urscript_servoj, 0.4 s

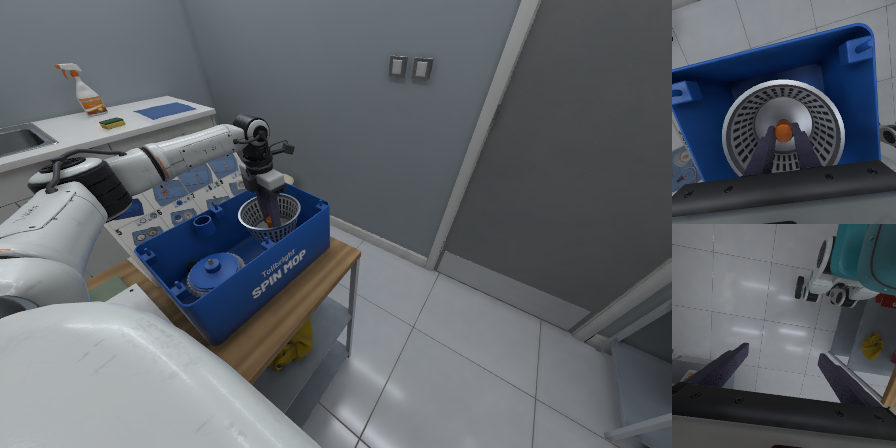R joints 120 73 -86 127 -62 110 -120, 301 -301 321, 0 0 -100, 0 100 0, 128. L joints 71 67 -68 74 -98 91 -2, 485 507 123, 1 0 -100, -14 -99 0, 31. Torso joints 391. Base. Head 34 40. Camera 140 48 569, 63 43 -64, 56 -83 0
servoj([2.0896, 1.2769, -1.5017, 2.2249, -1.0871, 1.9150, -2.1029]) # right
rq_move(0) # right
servoj([1.2318, 1.1682, -1.1921, 1.2988, -1.7116, 1.5918, -0.0417]) # left
rq_move(194) # left
set_torso([0.391])
set_base([0.000, 0.000, 0.0000])
set_head([0.5990, 0.7011])

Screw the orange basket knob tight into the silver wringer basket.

servoj([2.0899, 1.2776, -1.5013, 2.2243, -1.0866, 1.9161, -2.1038]) # right
servoj([1.2386, 1.1634, -1.1981, 1.2918, -1.7083, 1.5955, -0.8758]) # left
rq_move(210) # left
set_base([0.000, 0.000, 0.0001])
